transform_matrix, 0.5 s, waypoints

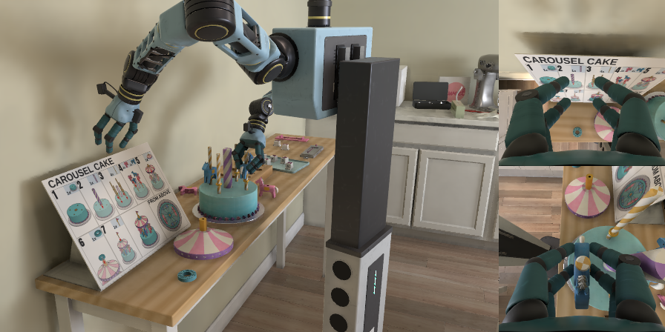R 303 11 1030, -14 58 -80, 96 27 3, 17, tips 19 -16 131, 19 17 131, -19 15 130, -19 -15 130. L 386 458 1194, 48 13 -87, 26 -97 1, 34, tips 19 25 131, 19 -25 131, -19 -25 131, -19 25 131. Base. Camera -616 1147 1483, 59 -75 -29, -78 -62 0
right matrix: -0.233 0.962 -0.140 0.303 0.770 0.271 0.578 0.011 0.594 0.027 -0.804 1.030; gripper: 0.017; thumb: 0.019 -0.016 0.131; index: 0.019 0.017 0.131; middle: -0.019 0.015 0.130; ring: -0.019 -0.015 0.130
left matrix: 0.837 0.261 0.481 0.386 0.229 -0.965 0.125 0.458 0.497 0.005 -0.868 1.194; gripper: 0.034; thumb: 0.019 0.025 0.131; index: 0.019 -0.025 0.131; middle: -0.019 -0.025 0.131; ring: -0.019 0.025 0.131
base: 0.000 0.000 0.000

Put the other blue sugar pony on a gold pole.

right matrix: -0.244 0.962 -0.126 0.302 0.772 0.271 0.576 0.010 0.587 0.043 -0.808 0.994; gripper: 0.003; thumb: 0.019 -0.015 0.130; index: 0.019 0.014 0.130; middle: -0.019 0.014 0.130; ring: -0.019 -0.014 0.130
left matrix: 0.837 0.261 0.481 0.385 0.229 -0.965 0.125 0.458 0.497 0.005 -0.868 1.194
